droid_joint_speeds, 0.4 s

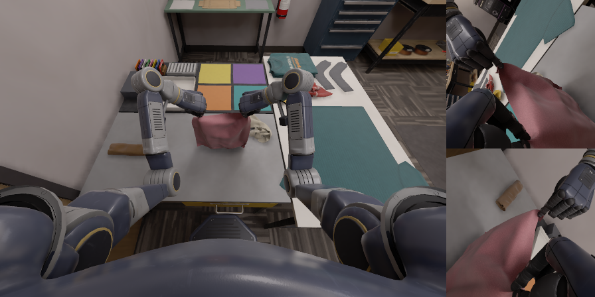R joints 10 38 -15 89 45 -98 -75, 536 -96 1048, 34 0 -94, 0 100 0, 0, tips 10 41 124, 17 50 125, 6 45 62, -10 43 56, -22 42 51. L joints -6 38 10 89 34 -105 -84, 537 101 1047, 34 -1 -94, 0 100 0, 0, tips 12 -41 124, 17 -50 125, 6 -45 63, -10 -43 56, -22 -42 51. Torso joints 686. Base. Head 0 60. Camera 101 0 1530, 50 0 -87, 0 -100 0

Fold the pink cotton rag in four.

[0.05, -0.31, -0.03, 0.21, -0.05, 0.02, -0.04, 1.00, 0.000, 0.000, 0.000, 0.000, 0.000, 0.000, 0.000, 0.000, 0.000, 0.000, 0.000, 0.000, 0.000, 0.000, 0.000, -0.02, -0.30, 0.01, 0.21, 0.02, 0.04, 0.00, 1.00, 0.000, 0.000, 0.000, 0.000, 0.000, 0.000, 0.000, 0.000, 0.000, 0.000, 0.000, 0.000, 0.000, 0.000, 0.000, 0.000, 0.000, 0.000, 0.000, 0.00, 0.00]
